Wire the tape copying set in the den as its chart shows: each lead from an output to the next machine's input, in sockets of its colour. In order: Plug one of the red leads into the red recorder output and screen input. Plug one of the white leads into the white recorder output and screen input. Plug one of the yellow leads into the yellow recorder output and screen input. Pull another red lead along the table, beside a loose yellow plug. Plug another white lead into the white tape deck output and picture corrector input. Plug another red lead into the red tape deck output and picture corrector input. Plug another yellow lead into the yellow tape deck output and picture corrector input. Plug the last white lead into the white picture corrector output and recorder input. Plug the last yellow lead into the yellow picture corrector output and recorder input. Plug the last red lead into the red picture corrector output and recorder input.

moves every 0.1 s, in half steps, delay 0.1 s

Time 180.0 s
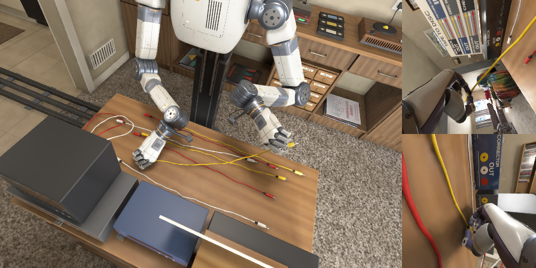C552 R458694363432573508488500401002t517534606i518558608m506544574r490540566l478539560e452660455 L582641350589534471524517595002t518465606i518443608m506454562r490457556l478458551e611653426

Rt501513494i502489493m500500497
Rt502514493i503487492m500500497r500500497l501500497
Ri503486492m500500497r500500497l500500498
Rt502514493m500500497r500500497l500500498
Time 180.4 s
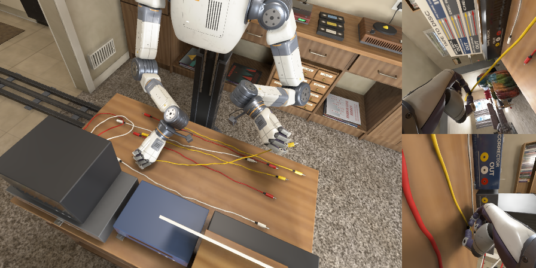C552 R458694363432573508488500401001t518535605i518558607m506544572r490540564l479540557e452661455 L582641350589534471524517595002t518465606i518443608m506454562r490457556l478458551e612653426

Rm500500497r500500497l500500498
Rm500500497r500500497l501501498
hold
R500502500m500500497r500501497l500501498 L496500500
R506490500 L478504500504508502500
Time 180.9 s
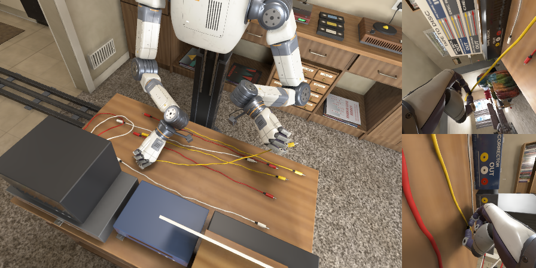C552 R458694363432573508488500401001t518535606i518557607m506544567r490540559l479540554e452661455 L582641350589534471524517595002t518465606i518443608m506454562r490457556l478458551e611653426

R512476500m500500497l500500498 L456508503506516504500
R518452498500498502500t501513493i503488492m500501497r499501498l500501498 L430512501510524508500
R516436500500496504500t500508496i502492496e496494484 L418514500512528510500
R498418506500490508500t500506497i501494497 L428510491512524510500
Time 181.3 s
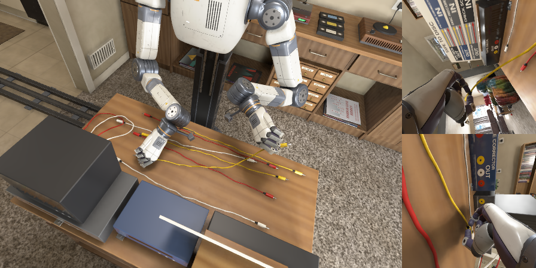C552 R460688363432572508488500401001t518535606i518557608m507545563r490541557l478541552e453660453 L572643350585539463534514593002t518465606i518443608m506454562r490457556l478458551e607655425

R476404512500484512500r500502499 L446506485512516510500
R458396517500480516500t500507497i501493496 L464502479510508510500t500493497i502508496
R448396519500478518500t501508496i502491495 L470500477510504510500i501507496
R438402523500478518500t501510495i502490494 L468498479510504508500
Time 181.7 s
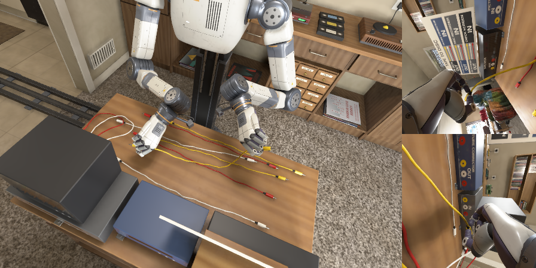C552 R455670365425567500499499400001t518535606i518557608m506545563r490543556l478542551e443658453 L562645346578547458543509590002t518465606i519443608m506454562r490457556l478458551e600657421

R429412527500480518500t501511494i502489493e418480516 L458498485510506508500
R415436536500486514500t501513493i503487492e413478534 L432500495508512506500
R401460542500490510500t501515492i503486491e411480554 L406500506508518506500
R393480546500494506500t500510495i502490494e413480572 L388498516506522504500
